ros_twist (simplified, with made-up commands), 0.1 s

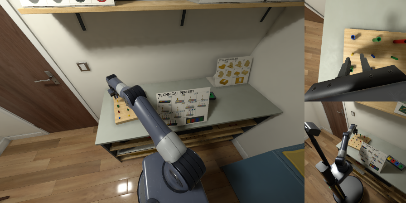R 692 348 925, 18 9 -98, 48 -88 1, 30. Base. Head -9 49. Camera 19 142 1598, 64 -11 -76, -16 -99 0

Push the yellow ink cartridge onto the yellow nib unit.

twist: {linear: {x: 0.002, y: 0.033, z: -0.050}, angular: {x: 0.00, y: 0.00, z: 0.00}}
gripper: {position: 0.030}
cmd_vel: {linear: {x: 0.000, y: 0.000}, angular: {z: 0.00}}
head: {pan: 0.00, tilt: 0.00}
